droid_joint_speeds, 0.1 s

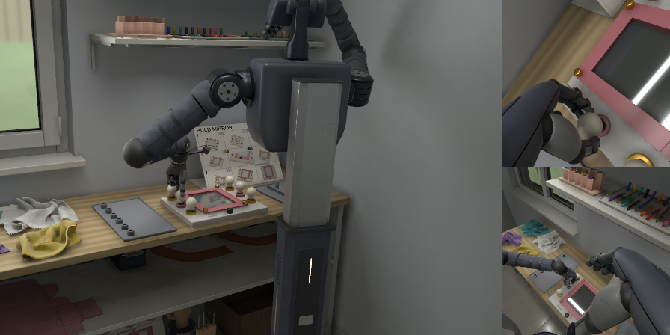R joints 104 28 -33 113 -68 97 -109, 288 -28 1459, -33 38 -87, 76 65 0, 96, tips 15 -12 123, 21 106 124, 4 106 125, -13 107 122, -28 104 102. L joints 5 53 -31 113 32 -67 39, 415 291 842, -23 1 -97, -97 3 23, 30, tips 14 -24 124, 24 -69 125, 6 -70 125, -10 -40 64, -21 -40 57. Torso joints 800. Base. Camera -1414 618 1503, 91 -30 -28, -30 -95 5

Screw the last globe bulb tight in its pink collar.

[0.00, 0.00, 0.00, 0.00, 0.00, 0.00, 0.00, 0.00, 0.000, 0.000, 0.000, 0.000, 0.000, 0.000, 0.000, 0.000, 0.000, 0.000, 0.000, 0.000, 0.000, 0.000, 0.000, 0.00, 0.00, 0.00, 0.00, 0.00, 0.00, 0.00, 0.84, 0.000, 0.000, 0.000, 0.002, 0.015, -0.004, 0.000, 0.000, 0.000, 0.001, 0.000, -0.011, 0.000, 0.000, 0.000, 0.000, 0.000, 0.000, 0.00]
